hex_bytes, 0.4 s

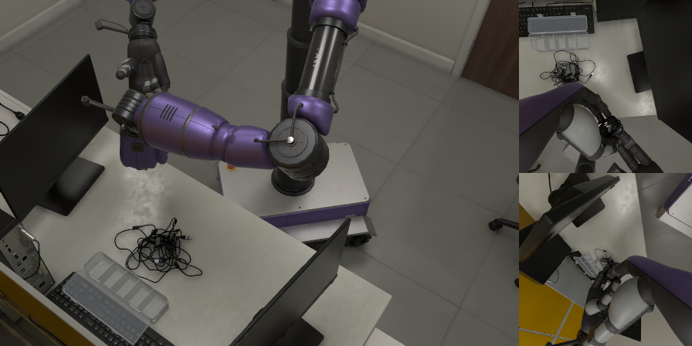R -369 1162 1202, 0 -20 -98, 13 97 -20, 168, tips 26 -19 216, 42 185 217, 11 183 219, -17 71 115, -37 68 105. L -349 1269 1179, -2 51 86, 8 -86 51, 62, tips 26 -38 217, 41 -126 219, 11 -126 219, -17 -70 115, -38 -68 105. Camera 2286, 1 78 63, 100 -2 0

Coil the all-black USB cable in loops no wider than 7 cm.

8568148907798177DA0008008008008008008008008008008008008008008008008567B87B9777827808A0C800800800800800800800800800800800800800800800
